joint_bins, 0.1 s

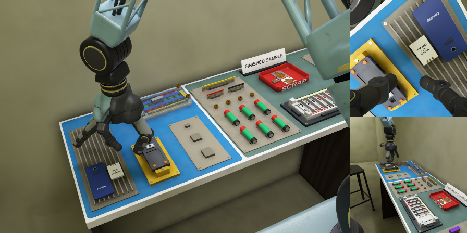R joints -2 42 20 113 -28 29 -8, 633 180 71, 1 0 -100, 64 77 0, 33, tips 0 -29 176, 30 125 157, 0 27 178, -30 124 157. Torso joints 548. Base. Camera -24 287 670, 73 -28 -62, -40 -91 -7

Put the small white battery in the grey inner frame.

122 128 123 127 138 127 148 56 128 128 128 128 128 128 128 128 128 128 128 128 128 128 128 128
